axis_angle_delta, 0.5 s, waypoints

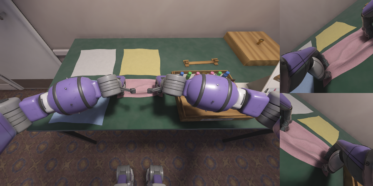R 483 -101 796, 0 0 -100, 100 2 0, 13, tips 15 32 124, 21 60 126, 4 60 125, -13 54 122. L 481 93 796, 1 0 -100, -100 -1 -1, 12, tips 15 -33 124, 21 -63 126, 4 -58 125, -13 -58 122. Base. Head 0 58. Camera 156 0 1296, 53 0 -85, 0 -100 0

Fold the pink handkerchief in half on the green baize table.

right position: -0.1 -0.1 -0.2; rotation: -0.23 0.97 -0.08 0.4; gripper: 0.0; thumb: 0.0 0.6 0.0; index: 0.0 -0.4 -0.1; middle: 0.0 -1.0 0.0; ring: 0.0 -0.7 0.0
left position: -0.2 0.1 -0.3; rotation: 0.24 0.97 -0.04 0.6; gripper: 0.0; thumb: 0.0 -0.8 0.0; index: 0.0 1.0 -0.1; middle: 0.0 1.0 0.0; ring: 0.0 1.0 0.0
base: 0.0 0.0 0.0
